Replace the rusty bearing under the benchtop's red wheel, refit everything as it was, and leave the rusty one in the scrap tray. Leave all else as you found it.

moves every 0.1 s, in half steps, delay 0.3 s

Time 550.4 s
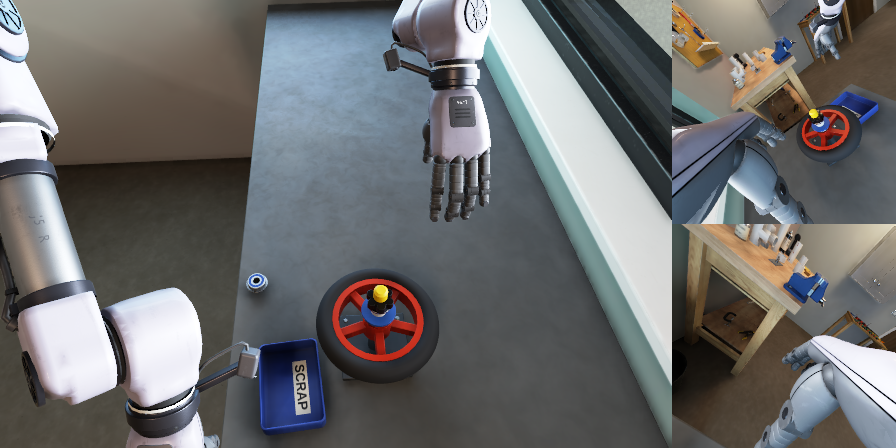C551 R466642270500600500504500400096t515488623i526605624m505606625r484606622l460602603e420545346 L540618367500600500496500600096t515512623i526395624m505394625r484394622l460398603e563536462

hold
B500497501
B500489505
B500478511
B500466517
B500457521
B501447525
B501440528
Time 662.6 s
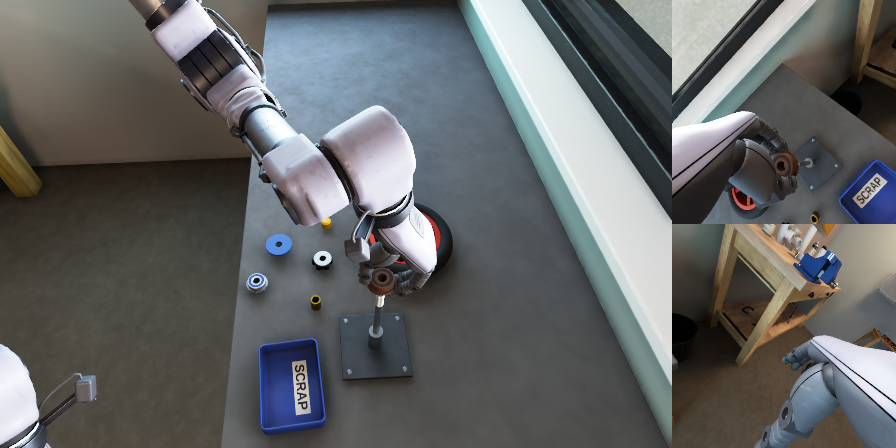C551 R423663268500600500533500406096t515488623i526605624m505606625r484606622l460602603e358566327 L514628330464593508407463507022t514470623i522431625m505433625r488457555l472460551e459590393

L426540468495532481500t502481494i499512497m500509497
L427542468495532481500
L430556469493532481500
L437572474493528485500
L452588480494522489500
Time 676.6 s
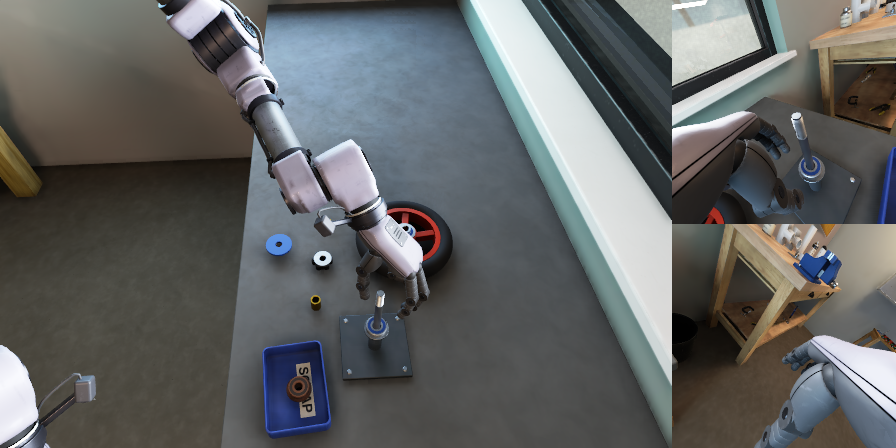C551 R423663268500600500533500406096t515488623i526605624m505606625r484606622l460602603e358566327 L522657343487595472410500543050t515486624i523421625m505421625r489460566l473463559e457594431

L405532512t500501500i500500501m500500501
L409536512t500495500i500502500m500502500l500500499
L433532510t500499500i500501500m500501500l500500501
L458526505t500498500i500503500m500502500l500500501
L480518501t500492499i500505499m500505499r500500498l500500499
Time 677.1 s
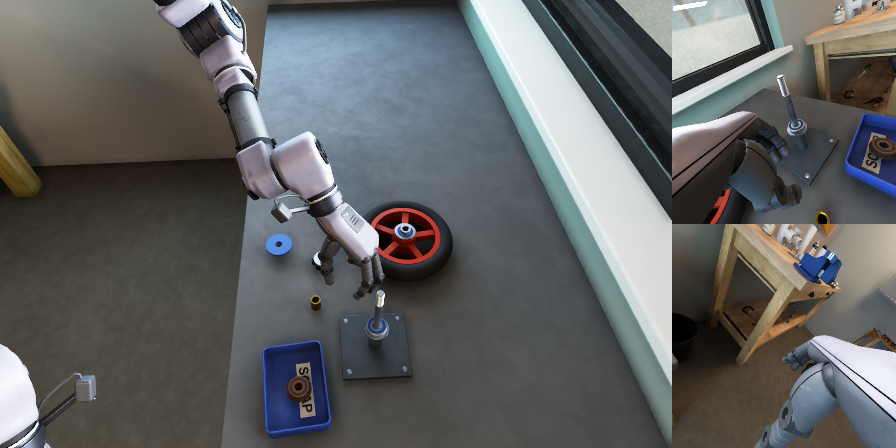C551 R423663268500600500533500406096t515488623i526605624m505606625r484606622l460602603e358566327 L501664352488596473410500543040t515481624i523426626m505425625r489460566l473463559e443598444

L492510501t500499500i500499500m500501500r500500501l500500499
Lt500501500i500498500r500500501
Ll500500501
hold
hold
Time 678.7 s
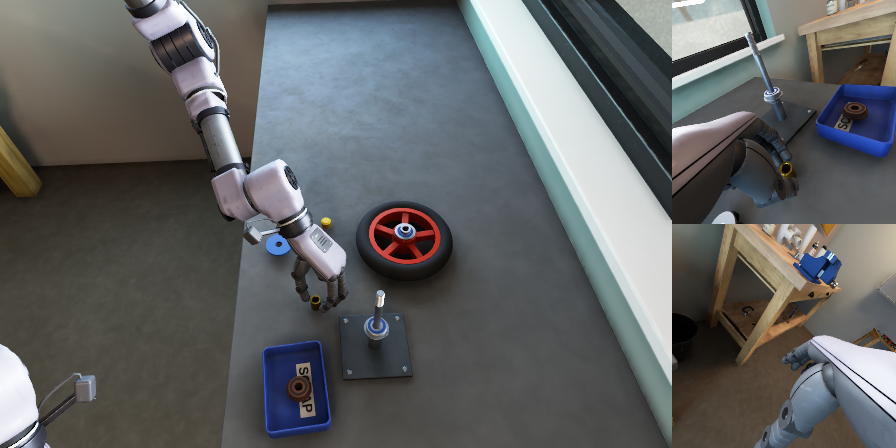C551 R423663268500600500533500406096t515488623i526605624m505606625r484606622l460602603e358566327 L493677353487595473410500543017t515469624i522438626m505437625r489460566l473463560e435602440

Lt501492497i500505498m500504498r500500497l500500497
L500498500i500504498m500503498
L500482500t501491497i500505498m500504498r500500497l500500497
L500462500m500504499r500500497l500500498
L504430497l500500498
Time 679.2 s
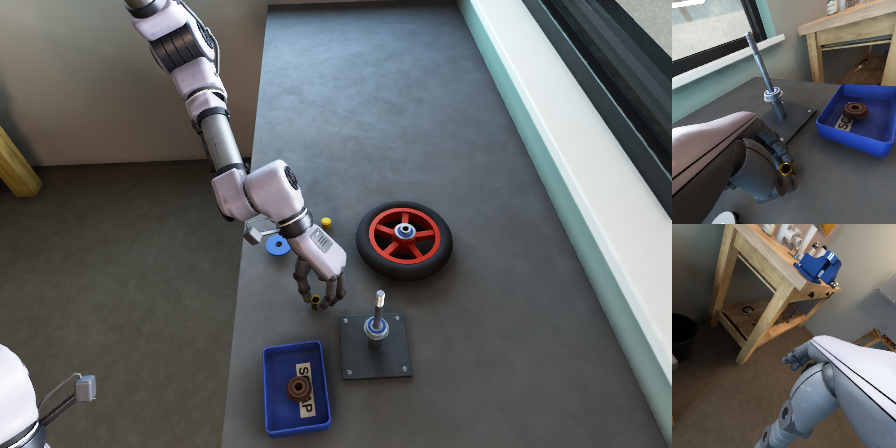C551 R423663268500600500533500406096t515488623i526605624m505606625r484606622l460602603e358566327 L493677353487595473410500543012t515468624i522441626m505440625r489460564l473462558e435602440

L507404495r500500497l500500498
L518390487
L529396479502500500500r500499497l500499498
L543402466
L555406456
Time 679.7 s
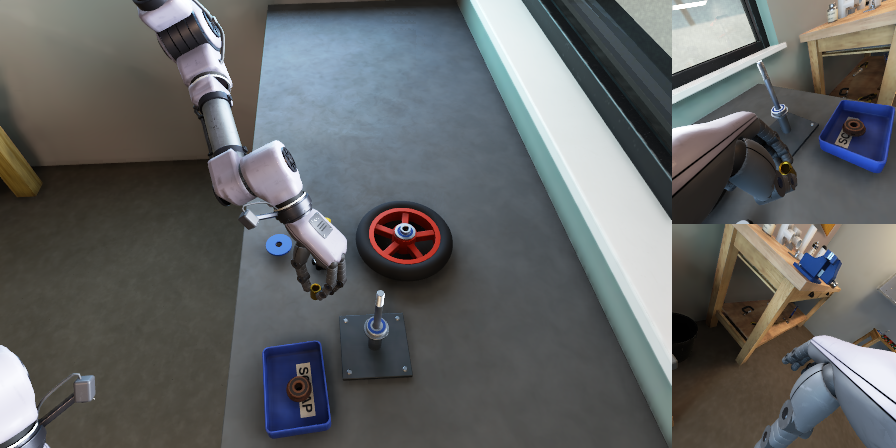C551 R423663268500600500533500406096t515488623i526605624m505606625r484606622l460602603e358566327 L494664352487595473410500543012t515467624i522440625m505440625r489460561l473462555e439599446

L565414450r500499498l500499498
L568424448
L568432446
L563446451
L545474466
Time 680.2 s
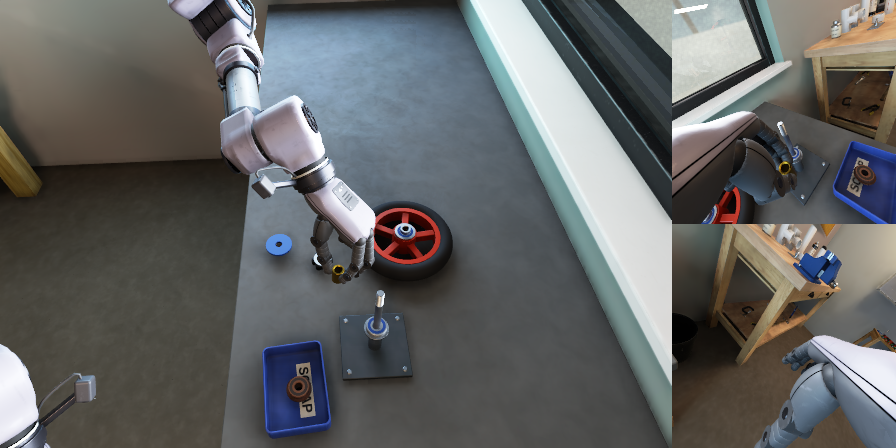C551 R423663268500600500533500406096t515488623i526605624m505606625r484606622l460602603e358566327 L505640344487596474410500543012t515467624i522440625m505440625r488459557l473461552e456592443

L527498479
L509510492
hold
hold
hold
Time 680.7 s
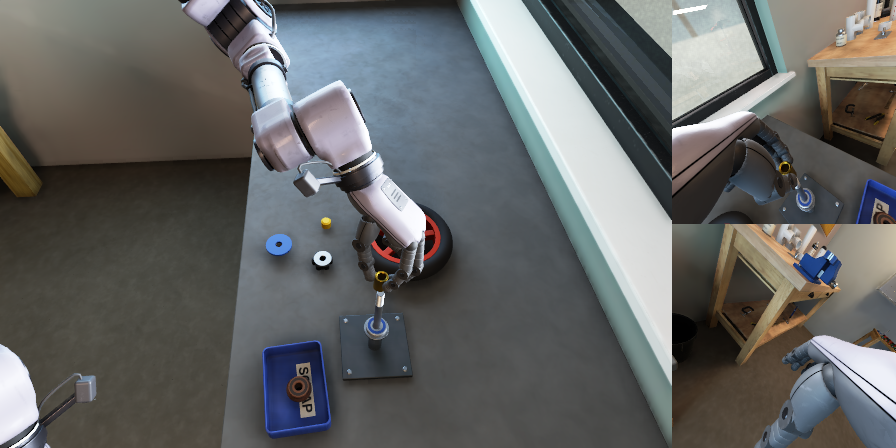C551 R423663268500600500533500406096t515488623i526605624m505606625r484606622l460602603e358566327 L518629333487596474410500543012t515467624i522440625m505440625r488458556l472461551e465589430

hold
L500504498502500498500
L498506498505500495500
L496508499505500493500
L498508498505500493500
L500510498503500495500
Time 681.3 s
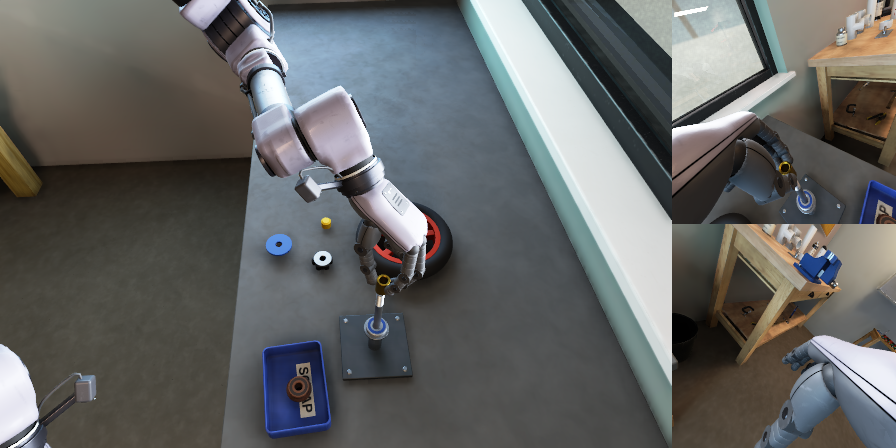C551 R423663268500600500533500406096t515488623i526605624m505606625r484606622l460602603e358566327 L518631333489596475410501543012t515467624i522440625m505440625r488458556l472461551e463591429

L500512498
L500516500
L500520502t500492498m500505498r500499500l500499500
L500528502
L502534500
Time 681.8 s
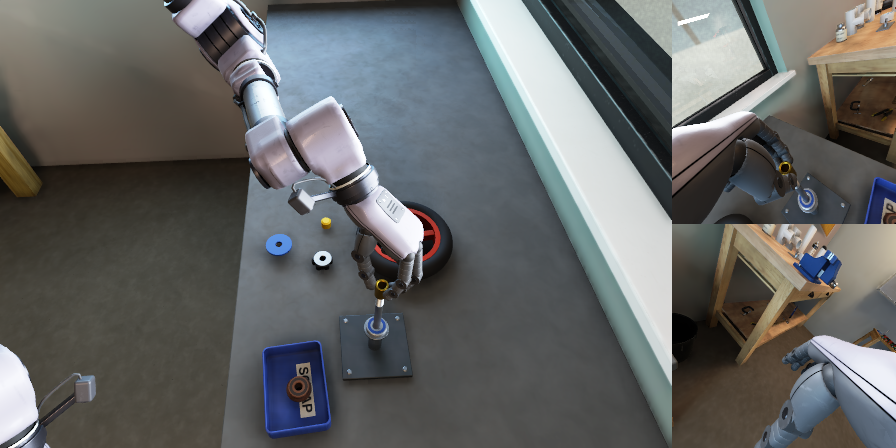C551 R423663268500600500533500406096t515488623i526605624m505606625r484606622l460602603e358566327 L518633333492597478410503543012t515467624i522440625m505440625r488458556l472461551e460593427

L500540500
L500542500
L502546502496500503500
L502550502495500505500
L502548502495500507500
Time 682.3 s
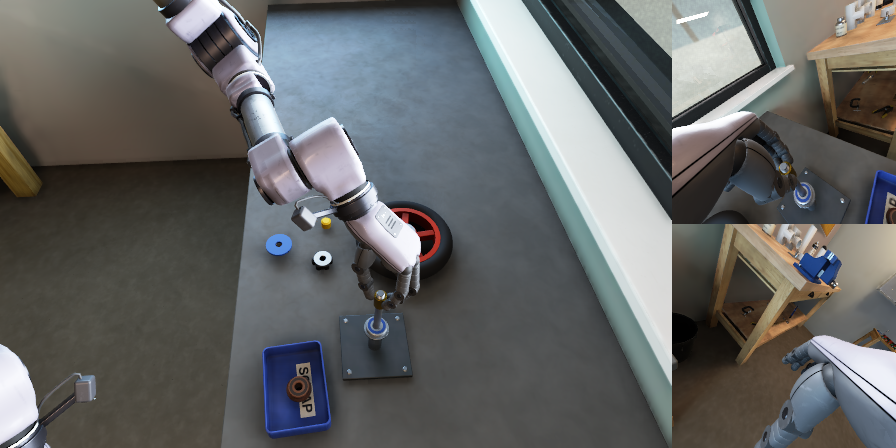C551 R423663268500600500533500406096t515488623i526605624m505606625r484606622l460602603e358566327 L518642333492597478410503543012t515468624i522441625m505441625r488457556l472460551e457596425

L502544502495500505500
L502534500496500503500
L500526500t501494499i500503500m500503499
L500520500t500498500i500501500m500501500
L500518500t500500499i500499500m500499500
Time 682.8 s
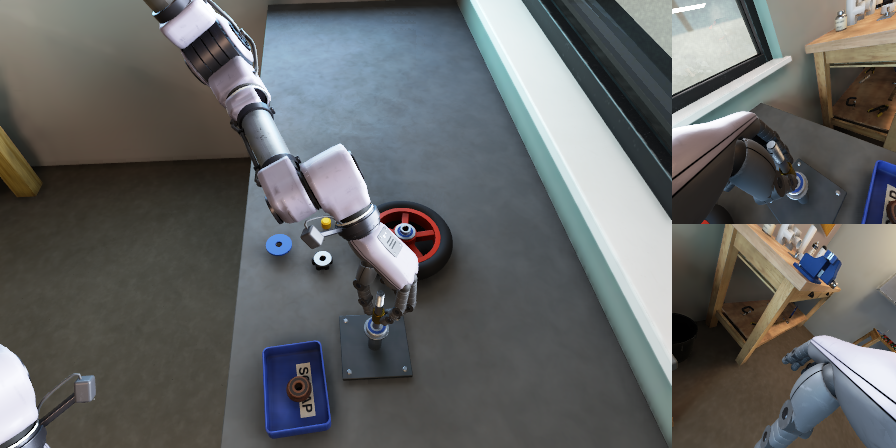C551 R423663268500600500533500406096t515488623i526605624m505606625r484606622l460602603e358566327 L519654333488596474410500543012t515468624i522441625m505441625r488457556l472460551e454597422

L500510500t500500499
Lt500501500i500499500m500499500
Lt500501500i500499500m500499500
Lt500503500i500497500m500497500
Lt500506500i501492500m500492500r500501503l500501502
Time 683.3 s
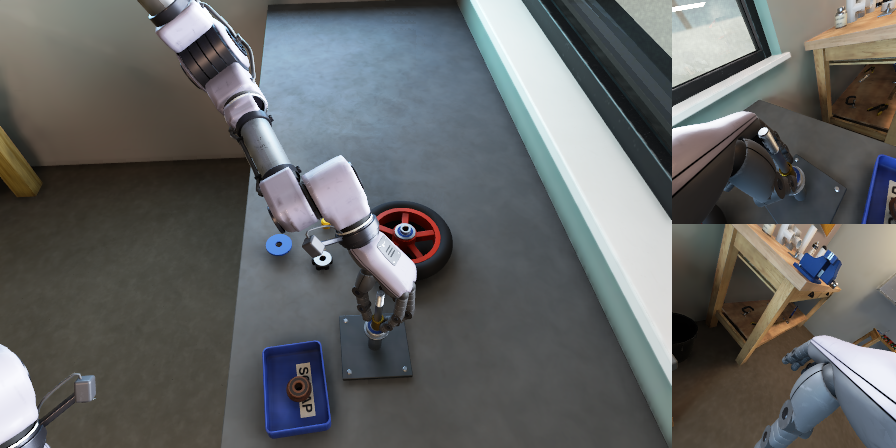C551 R423663268500600500533500406096t515488623i526605624m505606625r484606622l460602603e358566327 L519658333488596474410500543015t514470624i522440625m505440625r488457556l472460551e453598421

Lt500509500i501490500m500489500r500502506l501502505
Lt501506500i501492500r500503507l501502506
Lr500501505l500501505
Lr500500504l500500503
L500496502t500501500i500498500m500499500l500500502
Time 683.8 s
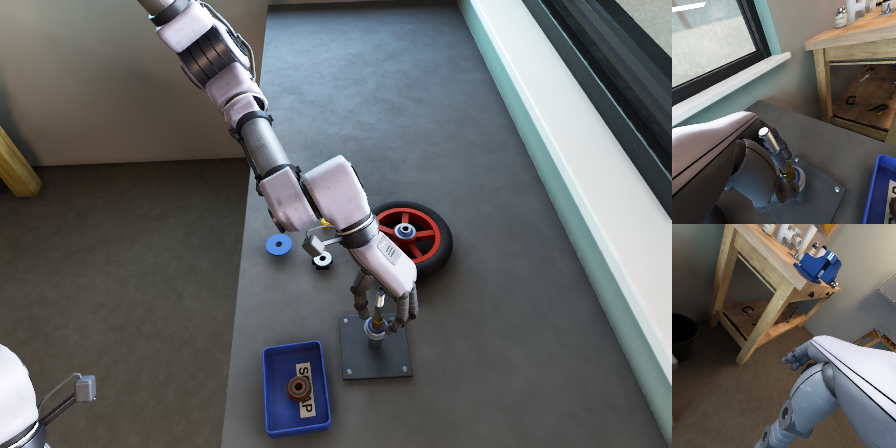C551 R423663268500600500533500406096t515488623i526605624m505606625r484606622l460602603e358566327 L519658333488596474410500543033t515478624i523430625m505429625r489459562l473462556e453598421

L501486504r500500502
L506478513
L518476531
L528482558500496502500
L537488583500490502500
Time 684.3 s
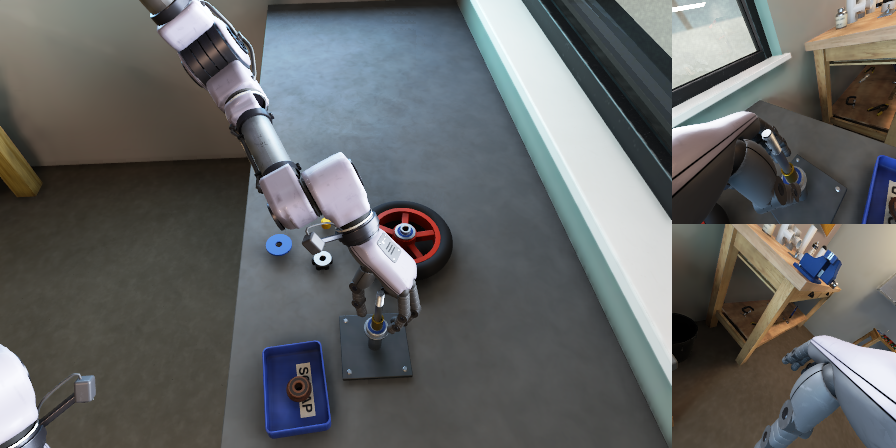C551 R423663268500600500533500406096t515488623i526605624m505606625r484606622l460602603e358566327 L519656333488596474410500543037t515479624i523427625m505427625r489460566l473462559e454597422

L536496593500482500500t500503500i500497500m500497500
L532504592502472500500t500507500i501494500m500493500
L525510585502466500500t500510500i501491500m500490500
L519512574502464500500t500509500i501492500m500491500
L515516566502462500500
